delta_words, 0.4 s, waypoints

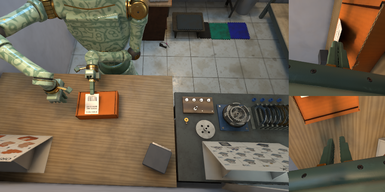R -437 841 364, 1 100 -4, 3 -4 -100, 13. L -306 877 420, 3 31 -95, -1 95 31, 0. Base. Camera 984, -1 91 41, 100 1 0

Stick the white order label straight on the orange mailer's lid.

R right 0 L down 11 away 3 tipaway 0 open 15 B500500500
